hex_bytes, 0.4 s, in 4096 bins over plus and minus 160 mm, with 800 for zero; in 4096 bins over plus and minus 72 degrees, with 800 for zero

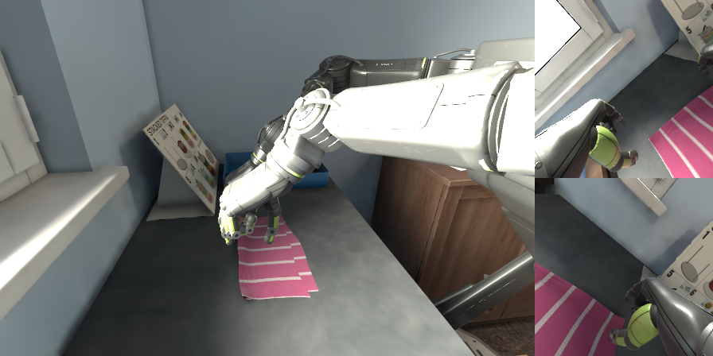R -72 368 609, 0 100 0, -100 0 -10, 32, tips 15 15 124, 15 79 126, 6 44 74, -10 41 66, -22 39 59. L -33 269 359, 0 100 0, 100 0 1, 31, tips 15 -15 125, 15 -79 126, 6 -44 74, -10 -41 66, -21 -39 60. Base. Camera 420, 0 41 91, 100 1 0

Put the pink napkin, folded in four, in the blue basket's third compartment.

96F74871D7F77FEAD2ABB80080080080080080080080080080080080080080080045FA1B57F7FF7FA84BACF800800800800800800800800800800800800800800800800800800
